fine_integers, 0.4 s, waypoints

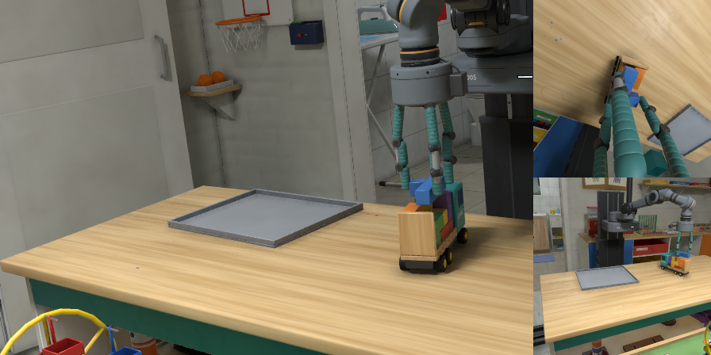R 695 192 143, 1 1 -100, 97 -25 1, 69. Base. Camera 1923 986 533, -70 -67 -23, -66 74 -12
69501,19214,14283,24784,19288,152,6865,0,0,0

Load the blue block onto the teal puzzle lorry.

69718,19199,13559,24788,19283,153,5936,-2,20,0
